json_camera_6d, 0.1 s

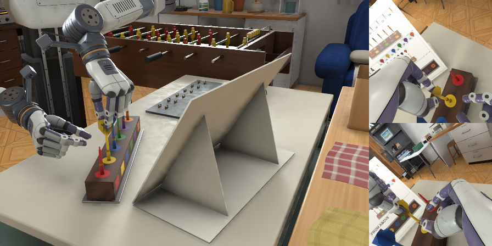R -228 36 785, 96 26 8, -4 40 -92, 7, tips 15 31 124, 15 63 126, 7 43 74, -10 40 66, -22 39 59. L -167 2 766, -6 93 37, -74 -29 61, 2, tips 15 -30 124, 18 -49 125, 6 -45 63, -11 -43 56, -22 -42 51. Base. Camera 448, 0 -92 -40
{"right": {"position": [-0.228, 0.036, 0.785], "rotation": [0.273, -0.879, -0.390, -0.037, 0.396, -0.918], "gripper": 0.007, "thumb": [0.015, 0.031, 0.124], "index": [0.015, 0.063, 0.126], "middle": [0.007, 0.043, 0.074], "ring": [-0.010, 0.040, 0.066], "little": [-0.022, 0.039, 0.059]}, "left": {"position": [-0.167, 0.002, 0.766], "rotation": [-0.675, 0.233, -0.700, -0.735, -0.289, 0.613], "gripper": 0.002, "thumb": [0.015, -0.030, 0.124], "index": [0.018, -0.049, 0.125], "middle": [0.006, -0.045, 0.063], "ring": [-0.011, -0.043, 0.056], "little": [-0.022, -0.042, 0.051]}, "base": [0.000, 0.000, 0.000]}

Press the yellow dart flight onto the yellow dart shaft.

{"right": {"position": [-0.228, 0.036, 0.785], "rotation": [0.273, -0.879, -0.391, -0.037, 0.396, -0.917], "gripper": 0.008, "thumb": [0.015, 0.031, 0.124], "index": [0.016, 0.063, 0.126], "middle": [0.007, 0.043, 0.074], "ring": [-0.010, 0.040, 0.065], "little": [-0.021, 0.039, 0.059]}, "left": {"position": [-0.167, 0.004, 0.767], "rotation": [-0.675, 0.234, -0.699, -0.735, -0.289, 0.613], "gripper": 0.018, "thumb": [0.015, -0.014, 0.124], "index": [0.015, -0.070, 0.125], "middle": [0.006, -0.044, 0.067], "ring": [-0.011, -0.042, 0.059], "little": [-0.022, -0.041, 0.054]}, "base": [0.000, 0.000, 0.000]}
